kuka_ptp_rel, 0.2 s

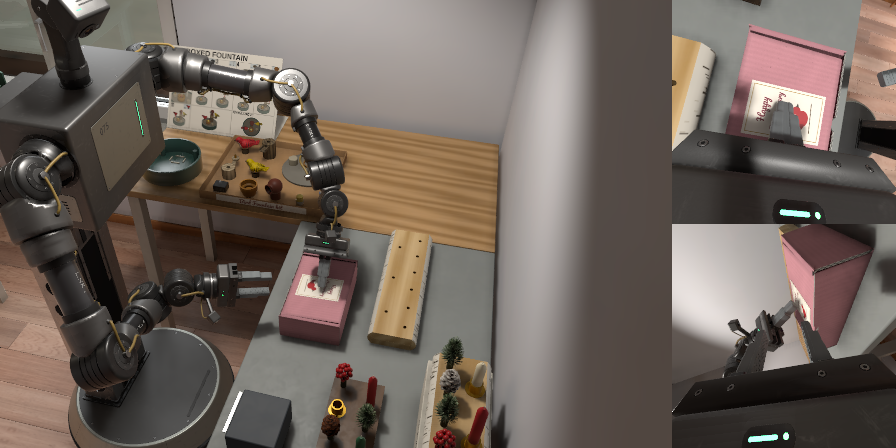R joints 34 30 -106 114 69 -30 -66, 475 -68 134, 89 43 -16, -17 0 -99, 47. L joints 86 11 -126 70 -20 21 -108, 602 8 96, 1 -57 -82, -100 -1 -1, 0. Torso joints 821. Base. Camera 845 -1036 1229, -15 74 -66, 98 22 2

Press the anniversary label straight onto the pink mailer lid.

R: PTP_REL {A1 0.31, A2 3.75, A3 -0.07, A4 3.44, A5 -0.46, A6 0.75, A7 0.23}
R: GRIP(59.7)
L: PTP_REL {A1 -0.90, A2 -0.27, A3 -0.16, A4 -0.76, A5 0.36, A6 -0.12, A7 -0.42}
L: GRIP(0.2)
